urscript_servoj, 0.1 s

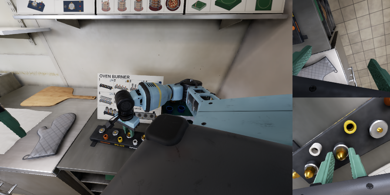R joints 78 64 -69 123 77 -93 143, 385 -298 67, -1 0 -100, 100 6 -1, 28. L joints 142 16 -99 90 -57 91 -108, 431 31 341, 0 0 -100, 0 100 0, 110. Torso joints 473. Base. Head -55 36. Camera 118 -72 539, 46 -66 -59, -82 -57 0
servoj([1.3649, 1.1161, -1.1962, 2.1499, 1.3462, -1.6152, 2.5021]) # right
rq_move(190) # right
servoj([2.4844, 0.2764, -1.7355, 1.5705, -0.9913, 1.5888, -1.8905]) # left
rq_move(0) # left
set_torso([0.473])
set_base([0.000, 0.000, 0.0000])
set_head([-0.9598, 0.6289])

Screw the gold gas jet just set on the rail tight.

servoj([1.3728, 1.1152, -1.2055, 2.1505, 1.3455, -1.6155, 2.0415]) # right
set_base([0.000, 0.000, -0.0002])
set_head([-0.9580, 0.6285])
